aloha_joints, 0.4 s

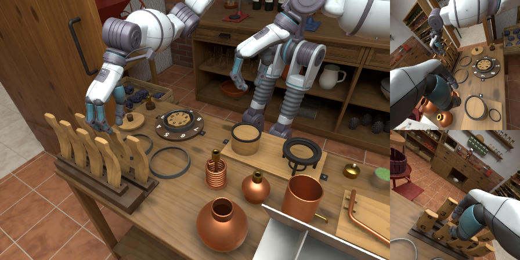R joints 55 10 -41 72 25 -65 17, 860 31 222, 8 3 -100, 94 34 9, 24, tips 21 36 154, 30 80 155, 6 80 154. L joints 38 68 -45 136 49 -63 33, 475 210 284, 0 0 -100, -87 50 0, 25, tips 21 -36 153, 30 -81 155, 6 -80 155. Torso joints 568. Base. Camera 996 644 654, -44 -63 -64, -79 61 -6
[0.662, 1.190, -0.794, 2.377, 0.858, -1.101, 0.575, 0.21, 0.021, -0.036, 0.153, 0.030, -0.081, 0.155, 0.006, -0.080, 0.155, 0.960, 0.170, -0.711, 1.258, 0.437, -1.132, 0.288, 0.20, 0.021, 0.036, 0.154, 0.030, 0.080, 0.155, 0.006, 0.080, 0.154, 0.568, 0.000, 0.000, 0.000]

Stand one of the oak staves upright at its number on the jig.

[0.662, 1.190, -0.794, 2.377, 0.858, -1.101, 0.575, 0.21, 0.021, -0.035, 0.153, 0.030, -0.081, 0.155, 0.006, -0.080, 0.155, 0.945, 0.160, -0.716, 1.218, 0.427, -1.087, 0.281, 0.17, 0.021, 0.038, 0.154, 0.030, 0.078, 0.155, 0.006, 0.078, 0.154, 0.568, 0.000, 0.000, 0.000]
